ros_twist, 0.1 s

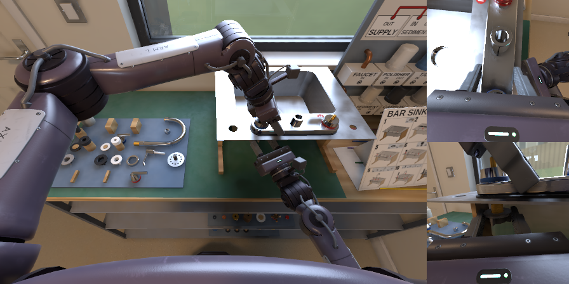R 501 -145 186, 89 42 18, 43 -90 1, 45. L 502 -193 241, 1 -57 -82, -100 -1 0, 57. Base. Head 0 53. Camera 130 -2 645, 60 0 -80, 0 -100 0

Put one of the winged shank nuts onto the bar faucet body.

right_twist: {linear: {x: -0.001, y: 0.001, z: -0.013}, angular: {x: 0.02, y: -0.04, z: 0.02}}
right_gripper: {position: 0.035}
left_twist: {linear: {x: 0.000, y: 0.000, z: 0.000}, angular: {x: 0.00, y: 0.00, z: 0.00}}
left_gripper: {position: 0.047}
cmd_vel: {linear: {x: 0.000, y: 0.000}, angular: {z: 0.00}}
head: {pan: 0.00, tilt: 0.00}
